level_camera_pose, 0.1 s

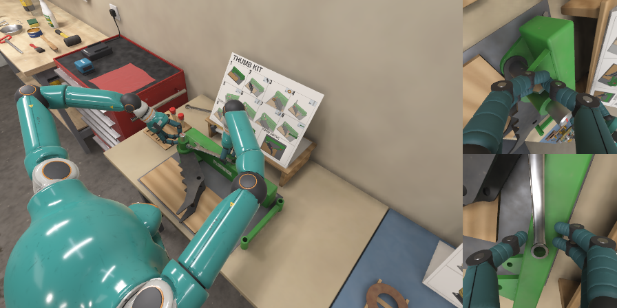R -11 777 660, -9 100 0, 45 4 89, 35, tips 0 -25 145, 12 28 147, -12 25 146. L -216 772 761, 61 79 3, 75 -60 29, 0, tips 0 10 145, 12 5 141, -12 -15 146. Base. Camera 900, 0 75 66, 100 0 0
R497694415491600500545504589035t500500500i500500500m500500500 L446693440561579503575440529000t500500500i500500500m500500500 B500500500

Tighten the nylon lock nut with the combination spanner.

Rt500499500i500498500m500501500 L446693441561579503575440529000t500479489i500507496m500526487
